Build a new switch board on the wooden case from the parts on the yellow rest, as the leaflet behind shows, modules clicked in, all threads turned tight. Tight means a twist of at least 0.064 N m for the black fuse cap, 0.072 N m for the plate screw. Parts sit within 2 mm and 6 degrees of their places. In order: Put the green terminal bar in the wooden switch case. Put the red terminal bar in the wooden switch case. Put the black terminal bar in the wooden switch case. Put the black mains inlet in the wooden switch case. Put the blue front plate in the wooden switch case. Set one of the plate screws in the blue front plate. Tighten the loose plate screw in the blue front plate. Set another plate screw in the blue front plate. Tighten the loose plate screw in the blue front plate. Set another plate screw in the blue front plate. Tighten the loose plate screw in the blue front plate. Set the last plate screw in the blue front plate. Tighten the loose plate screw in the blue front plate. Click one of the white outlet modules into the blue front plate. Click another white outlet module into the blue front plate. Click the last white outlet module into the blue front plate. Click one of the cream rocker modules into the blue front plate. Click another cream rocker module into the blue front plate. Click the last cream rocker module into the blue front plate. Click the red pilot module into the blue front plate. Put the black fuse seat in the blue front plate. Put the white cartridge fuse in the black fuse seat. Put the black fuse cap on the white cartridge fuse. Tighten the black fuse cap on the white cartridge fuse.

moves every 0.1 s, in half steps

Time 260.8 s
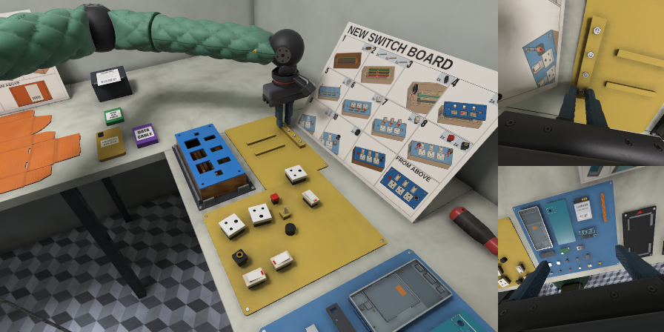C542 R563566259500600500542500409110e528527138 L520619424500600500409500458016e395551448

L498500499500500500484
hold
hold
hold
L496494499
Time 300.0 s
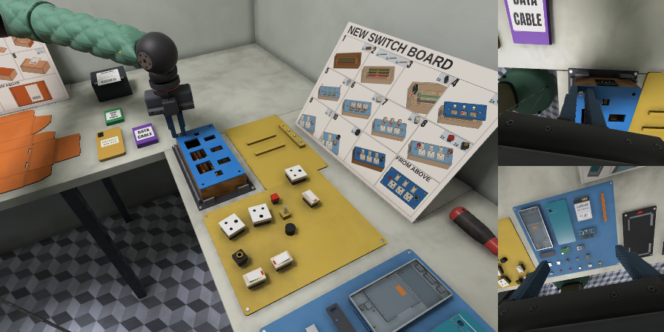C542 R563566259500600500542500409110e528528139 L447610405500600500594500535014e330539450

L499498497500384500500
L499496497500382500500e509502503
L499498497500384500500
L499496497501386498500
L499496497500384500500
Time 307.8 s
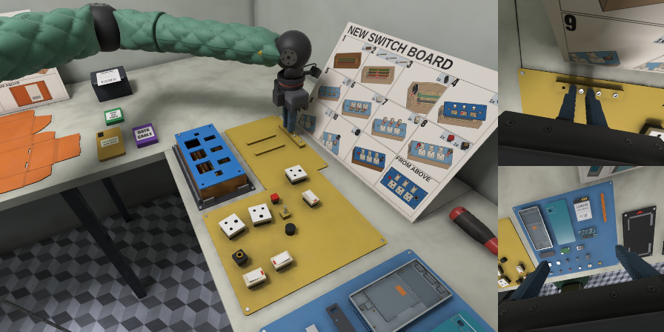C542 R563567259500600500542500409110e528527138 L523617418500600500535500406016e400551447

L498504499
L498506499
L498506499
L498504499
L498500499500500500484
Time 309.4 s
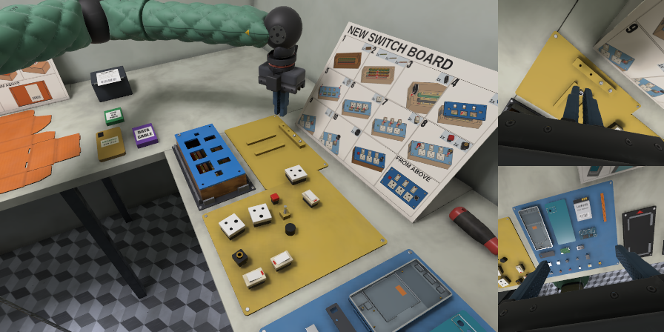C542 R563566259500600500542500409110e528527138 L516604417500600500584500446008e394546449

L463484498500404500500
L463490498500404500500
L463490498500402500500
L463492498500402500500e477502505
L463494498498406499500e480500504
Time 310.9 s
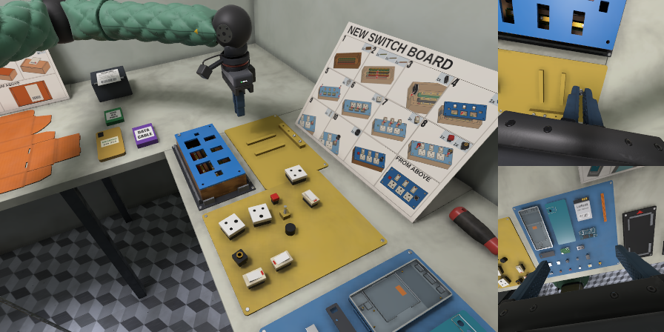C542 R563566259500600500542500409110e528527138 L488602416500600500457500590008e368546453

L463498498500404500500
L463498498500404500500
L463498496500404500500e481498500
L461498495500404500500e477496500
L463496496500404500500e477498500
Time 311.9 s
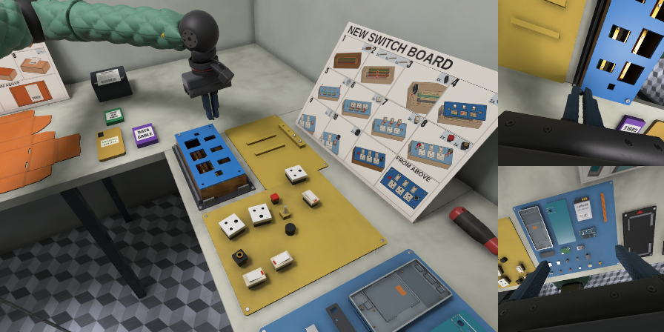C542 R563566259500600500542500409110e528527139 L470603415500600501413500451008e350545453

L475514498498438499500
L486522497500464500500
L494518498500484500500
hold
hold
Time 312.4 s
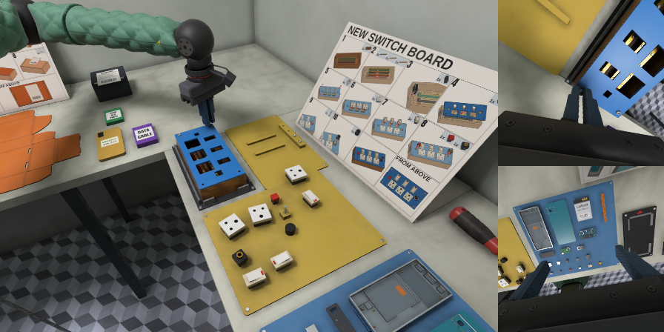C542 R563566259500600500542500409110e528527139 L467608415500600500432500426008e346545452

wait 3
L499496497
L499496496
hold
L501496498
hold
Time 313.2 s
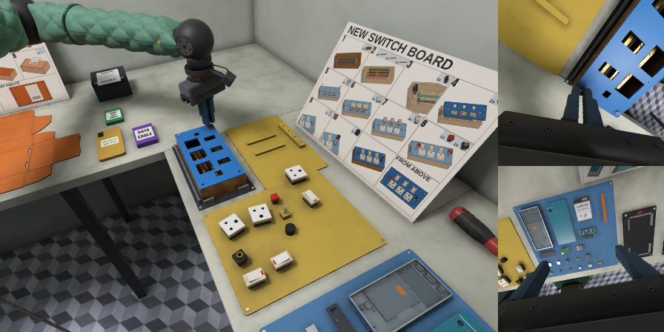C542 R563566259500600500542500409110e528527139 L467607415500600500432500426008e346545452

hold
L498498499
L498500499
L499504497
L499506497
L499506497
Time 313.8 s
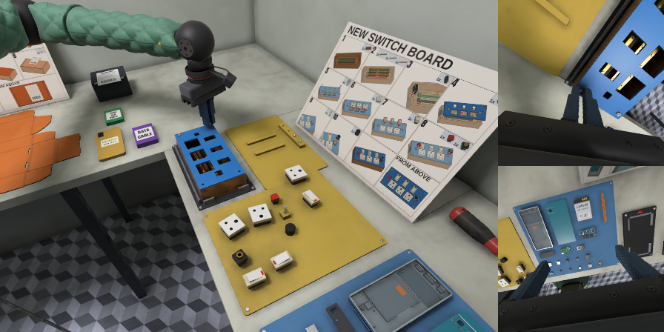C542 R563566259500600500542500409110e528527139 L467609415500600500432500426008e347546452

L499506497
L499504497
hold
L499496497
hold
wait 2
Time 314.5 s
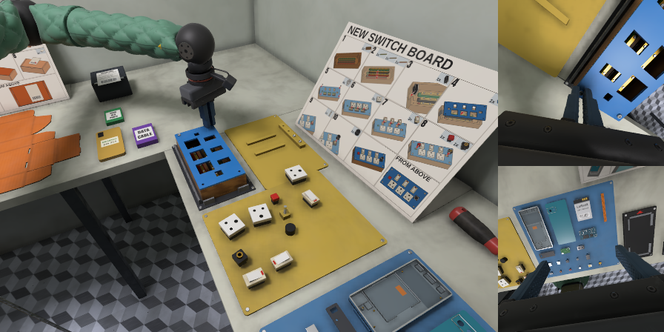C542 R563566259500600500542500409110e528527139 L467610415500600500432500426008e347546452

hold
hold
L498496499500544500500
L499498497500590500500
L499498497500610500500
L499496497500612500500
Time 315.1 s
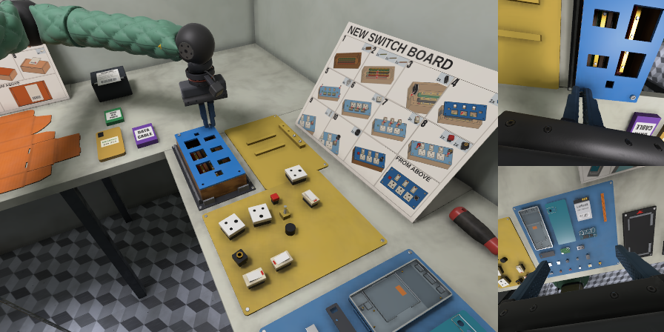C542 R563566259500600500542500409110e528527139 L467610415500600500402500479008e347546452

L499498497500616500500e512496502
L499498497500612500500
L499496497500612500500
L499496497500614500500
L498498499500614500500
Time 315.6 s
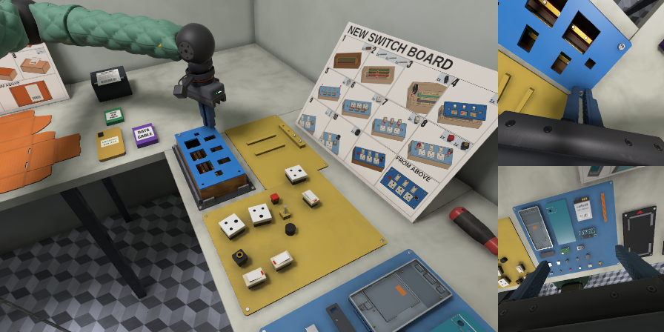C542 R563566259500600500542500409110e528527139 L467610415500600500431500572008e347546452

L498498499500614500500
L498496499500612500500e510500501
L498496499500616500500
L498496499500614500500
L498498499500616500500e515498501
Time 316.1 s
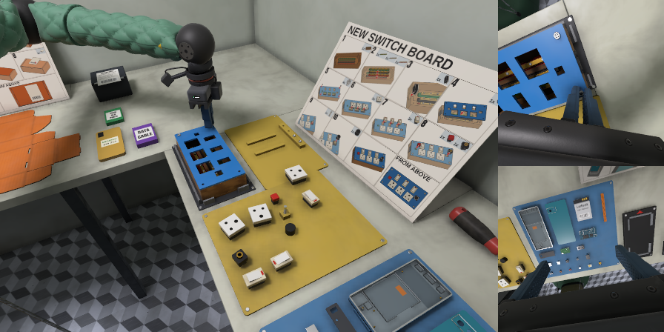C542 R563566259500600500542500409110e528527139 L467610415500600500525500597008e347545452

L499498497500616500500
L499496497500614500500
L499496497500612500500
L499496497500614500500
L498496499500612500500e510500501
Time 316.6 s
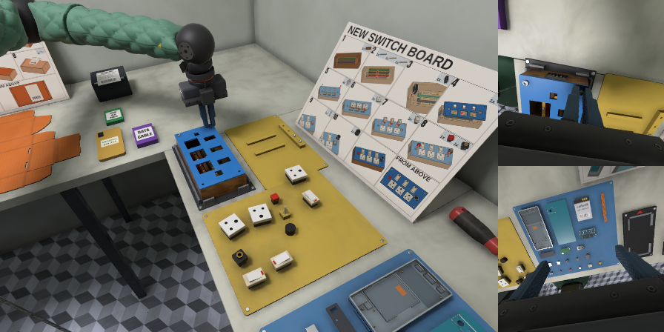C542 R563566259500600500542500409110e528527139 L467610415500600500592500538008e347545452

L499496497500614500500
L499496497500614500500
L501496498500616500500
L500498500500612500500e512496502
L498498499500614500500
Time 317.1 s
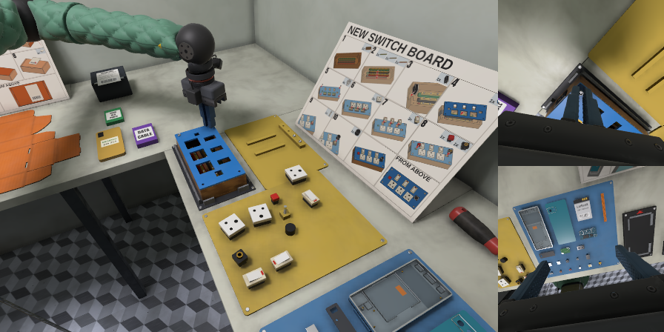C542 R563566259500600500542500409110e528527139 L467610415500600500580500441008e347544452

L498498499500612500500
L499498497500614500500
L499496497500614500500
L499496497500582500500
L499496497500538500500
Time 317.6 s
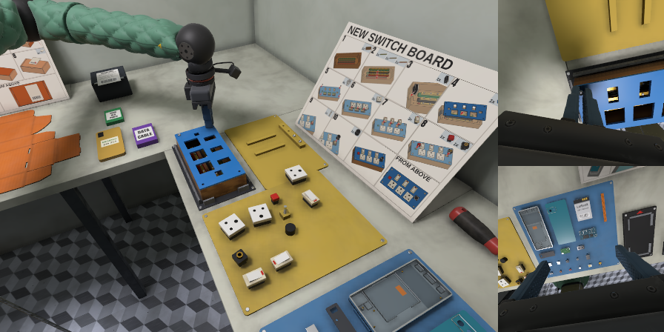C542 R563566259500600500542500409110e528527139 L467610415500600500497500400008e347543452

hold
hold
L499496497500500500510
L499496497500500500506
hold
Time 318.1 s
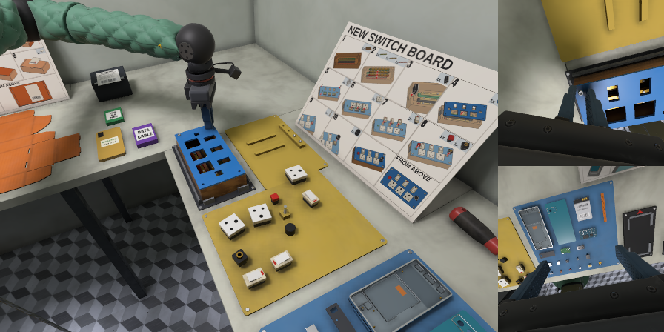C542 R563566259500600500542500409110e528527139 L467610415500600500496500400013e347543452

hold
hold
L498498499500468500500e515498501
L498498499500424500500
L498496499501396498500
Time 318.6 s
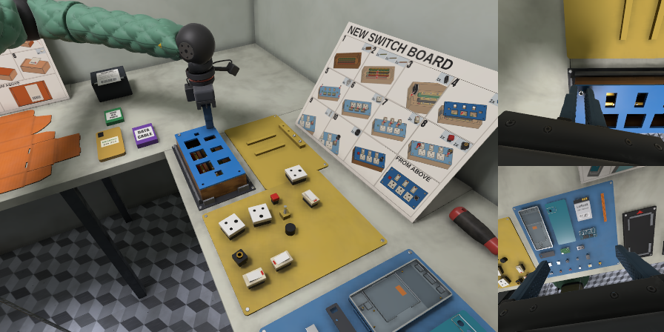C542 R563566259500600500542500409110e528527139 L467610415500600500530500405014e347543453

L499496497500388500500
L499496497500390500500
L501498498500386500500e515504501
L498498499500388500500
L498496499500386500500
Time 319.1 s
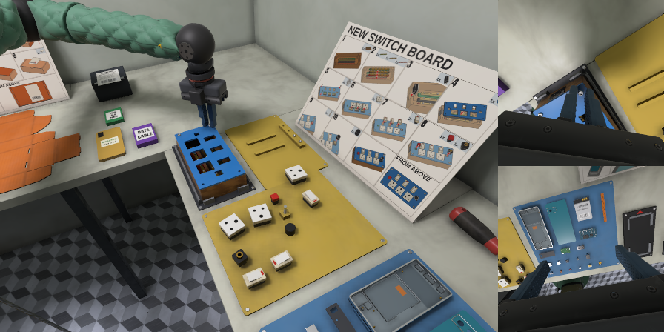C542 R563566259500600500542500409110e528527139 L467610415500600500594500465014e347544452

L499496497500388500500
L499496497500388500500
L499498497500390500500e510504501
L498498499500386500500
L498496499500388500500
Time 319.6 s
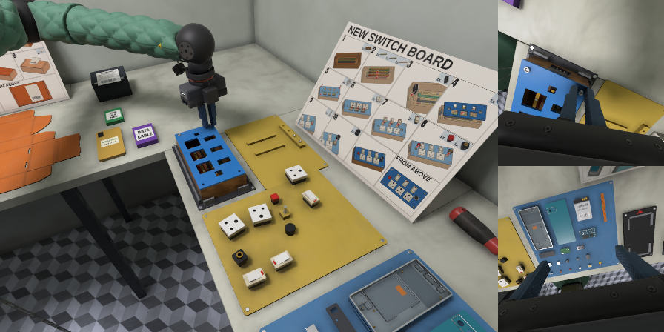C542 R563566259500600500542500409110e528528139 L467610415500600500573500568014e347544452

L499496497500390500500
L499498497502390501500e512502502
L499498497502386501500
L499496497500388500500
L499496497500390500500
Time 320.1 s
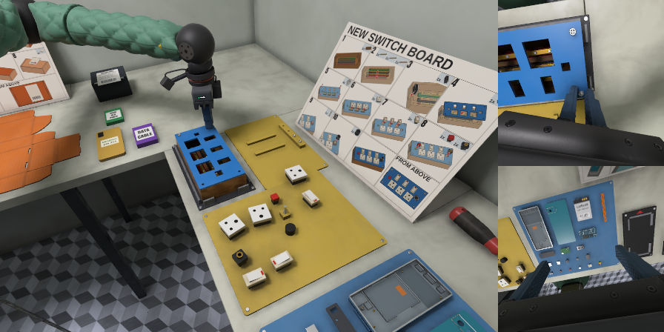C542 R563566259500600500542500409110e528528139 L467610415500600500492500600014e347545452

L498496499500388500500
L500496500500386500500e510502501
L498498499500388500500
L499496497502388501500
L499498497502388501500
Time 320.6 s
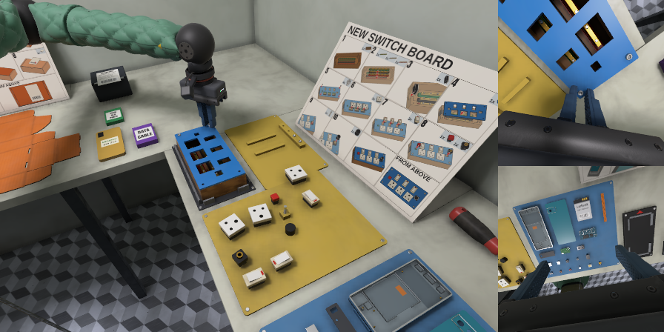C542 R563566259500600500542500409110e528527139 L467610415500600500407500537014e347545452

L499498497500388500500
L499498497501388498500
L499496497501386498500e513502500
L499496497500390500500
L500496500500408500500
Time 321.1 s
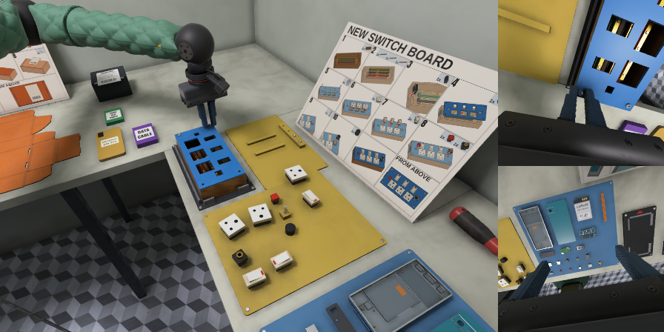C542 R563566259500600500542500409110e528527139 L467610415500600500418500442014e347546452

L498498499500450500500
L499498497500486500486
hold
L499496497
L498496499500500500500
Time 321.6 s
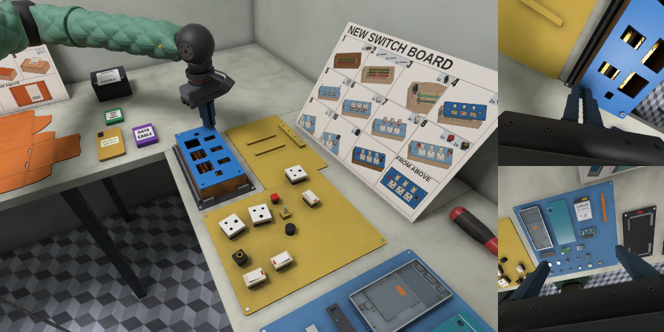C542 R563566259500600500542500409110e528527139 L467610415500600500426500433008e347546452

L498496499500520500500
L498496499500562500500
L499496497500596500500
L499496497500610500500e512496502
L499496497500610500500
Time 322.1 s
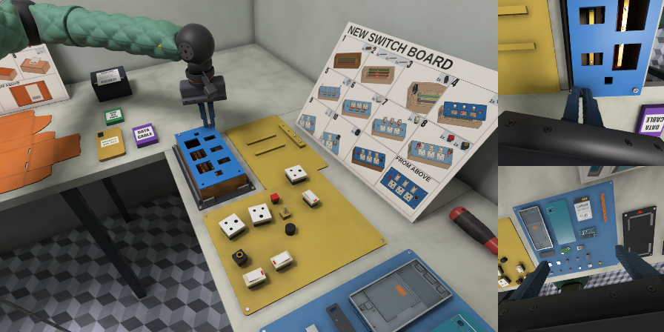C542 R563566259500600500542500409110e528527139 L467610415500600500400500494008e347546452

L499496497500614500500
L499496497500612500500
L499496497500612500500
L499496497500612500500
L499496497500612500500e512496502
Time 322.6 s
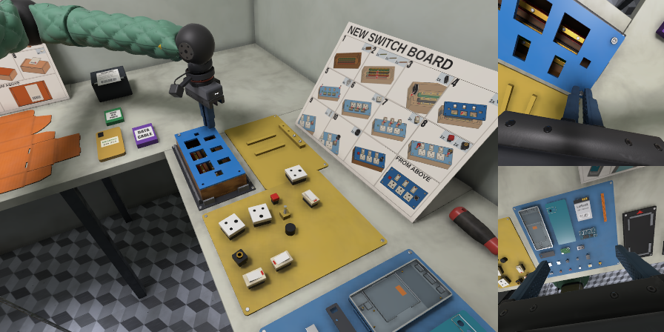C542 R563566259500600500542500409110e528527139 L467610415500600500443500582008e347546452

L499496497500612500500
L499496497500610500500
L499496497500612500500
L498496499500612500500
L499496497500614500500
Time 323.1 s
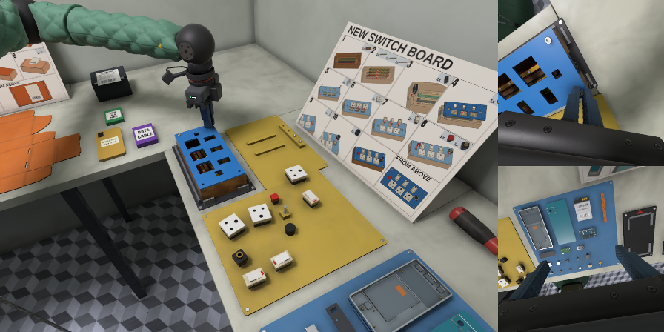C542 R563566259500600500542500409110e528527139 L467610415500600500529500596008e347545452

L499496497500610500500e512496502
L499496497500612500500
L498496499500612500500
L498496499500614500500
L498496499500614500500
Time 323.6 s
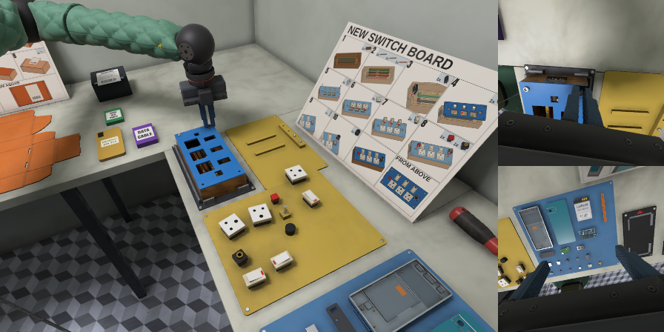C542 R563566259500600500542500409110e528528139 L467610415500600500596500527008e347544452

L498496499500612500500e510500501
L499496497500612500500
L499496497500614500500
L499496497500612500500
L498496499500610500500e512494502
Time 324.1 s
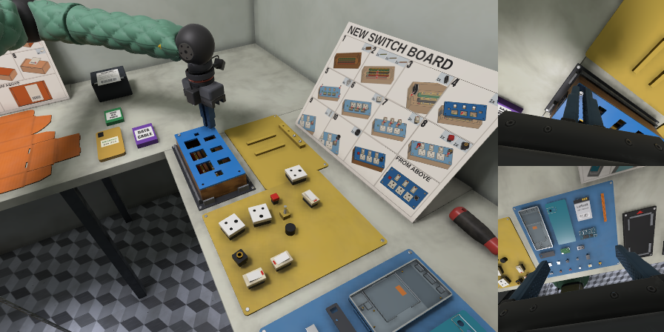C542 R563566259500600500542500409110e528527139 L467610415500600500568500426008e347544452

L498496499500612500500
L498496499500614500500
L499496497500604500500
L499496497500564500500
hold
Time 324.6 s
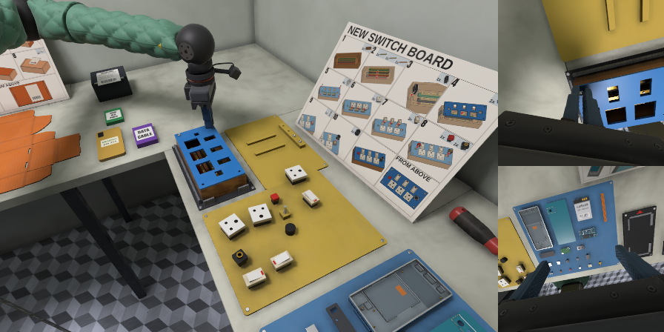C542 R563566259500600500542500409110e528528139 L467610415500600500495500400008e347543453

hold
L499496497500500500510
L499496497500500500506
hold
hold
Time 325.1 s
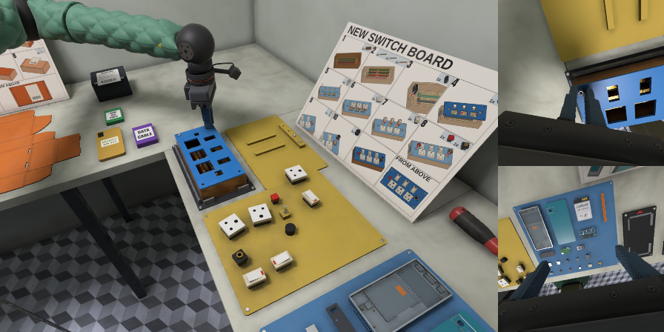C542 R563566259500600500542500409110e528528139 L467610415500600500495500400014e347543453

hold
L498498499500472500500
L498498499500428500500
L498496499500400500500
L499496497502388501500e512500502
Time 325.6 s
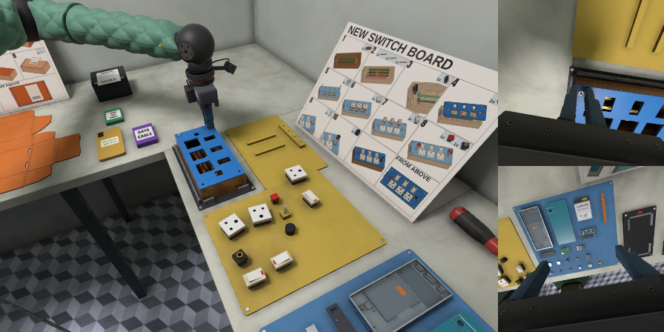C542 R563566259500600500542500409110e528528139 L467610415500600500546500411014e347544452

L499496497502386501500
L501496498500388500500
L498498499500390500500
L498496499501390498500
L499496497501388498500
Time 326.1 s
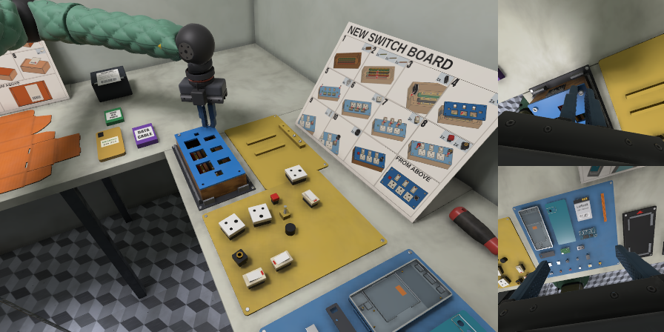C542 R563566259500600500542500409110e528527139 L467610415500600500600500491014e347544452

L499498497500388500500e515502501
L499498497500388500500
L501496498500386500500
L499498497500388500500
L498496499500386500500
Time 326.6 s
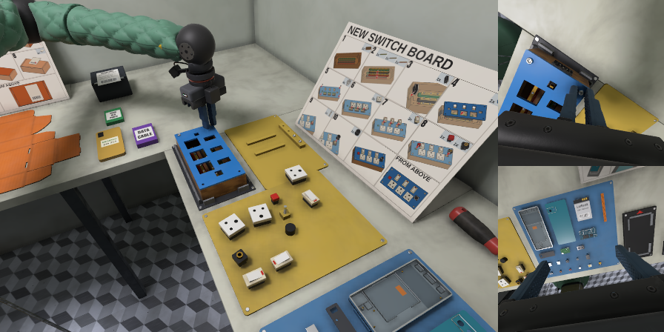C542 R563566259500600500542500409110e528527139 L467610415500600500561500579014e347545452

L498496499500386500500e513504500
L498496499500386500500
L499496497501388498500
L499498497500388500500
L499498497500390500500
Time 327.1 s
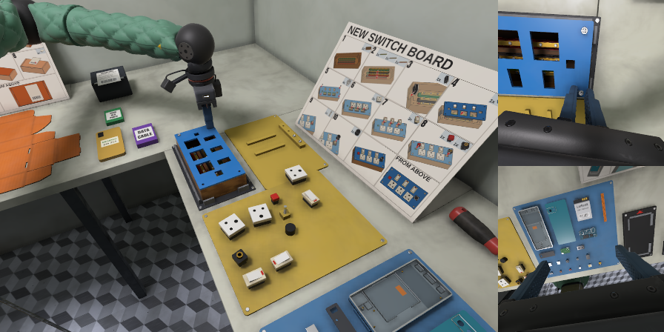C542 R563566259500600500542500409110e528527139 L467610415500600500475500597014e346545452

L499498497500388500500e515502501
L499496497502388501500
L498494499500386500500
L498496499500388500500
L498498499500390500500
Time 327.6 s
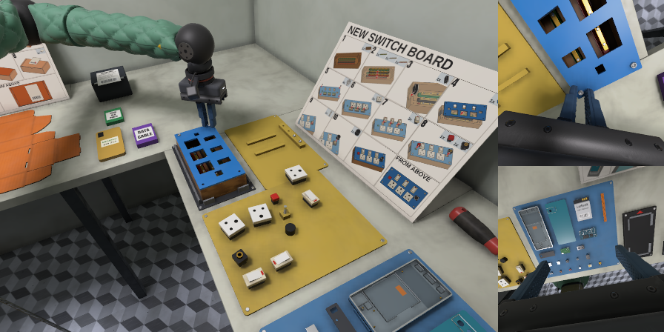C542 R563566259500600500542500409110e528528139 L467610415500600500402500520014e346546452

L501498498500388500500e515504501
L501498498500388500500
L499496497500388500500
L497498497500406500500
L499496497500444500500
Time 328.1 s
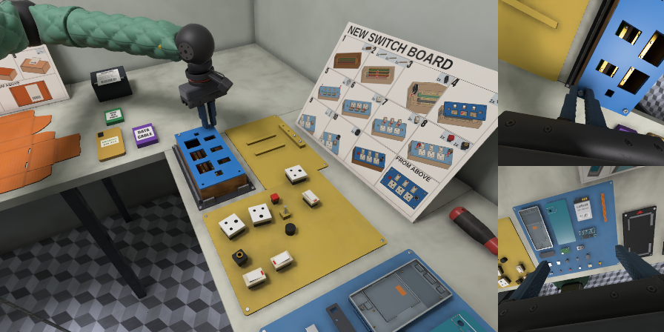C542 R563566259500600500542500409110e528527139 L467610415500600500424500435014e346547452

L499496497500482500486
hold
hold
L498498499
hold
hold
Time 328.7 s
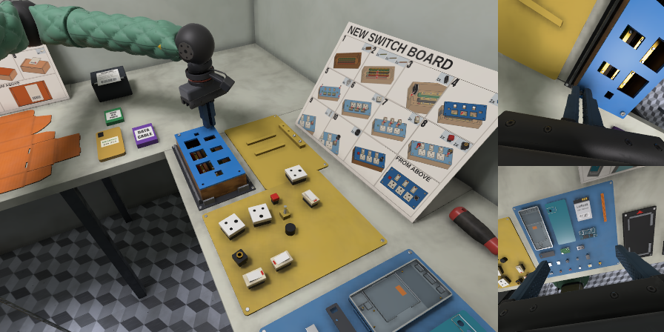C542 R563566259500600500542500409110e528527139 L467610415500600500426500433007e346547452

L498498499500516500500
L498498499500558500500
L498498499502594501500e512498502
L498498499502610501500
L498498499500612500500
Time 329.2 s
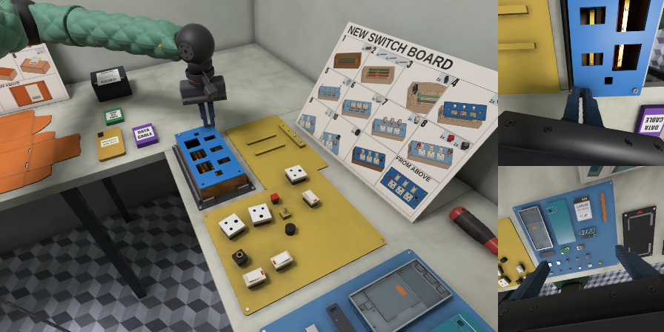C542 R563566259500600500542500409110e528527139 L467610415500600500400500493007e347546452

L498498499500612500500
L498498499500612500500
L501498498500610500500e509498503
L501498498500610500500
L501498498501610498500
